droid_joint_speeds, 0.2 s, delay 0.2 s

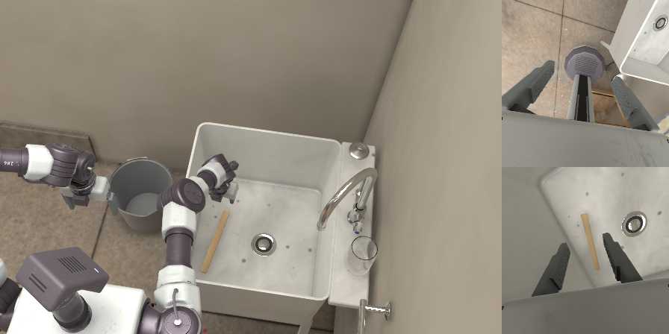R joints 84 -15 133 51 41 15 51, 663 -202 196, 18 -3 -98, -17 -99 0, 58. L joints 147 17 -127 124 -46 36 -166, 395 95 558, 0 0 -100, 0 -100 0, 104. Torso joints 722. Camera -262 -376 2008, 50 5 -86, 15 -99 3

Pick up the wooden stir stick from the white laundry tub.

[0.00, 0.00, 0.01, 0.00, 0.00, 0.01, 0.00, 0.44, -0.01, 0.01, 0.01, 0.00, -0.01, 0.00, 0.00, 0.00, -0.096]
